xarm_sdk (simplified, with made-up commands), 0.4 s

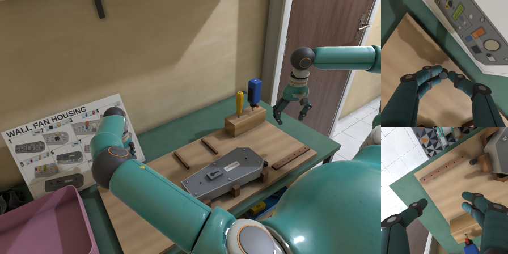R 415 -291 173, 0 0 -100, 45 89 0, 66, tips 0 -42 145, 12 41 146, -12 41 146. L 654 291 57, -3 2 -100, 69 -72 -4, 10, tips 0 15 145, 12 -12 146, -12 -13 146. Base. Camera -51 397 736, 70 -38 -60, -53 -85 -7
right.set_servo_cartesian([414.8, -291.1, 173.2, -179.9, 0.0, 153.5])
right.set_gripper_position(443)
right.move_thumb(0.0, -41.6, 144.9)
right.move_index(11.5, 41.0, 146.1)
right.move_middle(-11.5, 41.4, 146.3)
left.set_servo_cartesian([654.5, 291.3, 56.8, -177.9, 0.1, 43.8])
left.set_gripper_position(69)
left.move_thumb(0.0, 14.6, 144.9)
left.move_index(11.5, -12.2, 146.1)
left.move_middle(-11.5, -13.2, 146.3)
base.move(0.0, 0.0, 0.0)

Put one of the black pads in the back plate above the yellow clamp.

right.set_servo_cartesian([414.6, -291.0, 173.4, -179.9, 0.0, 153.5])
right.set_gripper_position(445)
right.move_thumb(0.0, -41.7, 145.0)
right.move_index(11.5, 40.7, 146.1)
right.move_middle(-11.5, 41.5, 146.3)
left.set_servo_cartesian([590.7, 244.1, 86.9, -177.9, -0.1, 32.2])
left.set_gripper_position(0)
left.move_thumb(0.0, 9.2, 142.8)
left.move_index(11.5, -8.4, 144.8)
left.move_middle(-11.5, -8.0, 144.4)
base.move(-0.2, -0.1, 0.0)
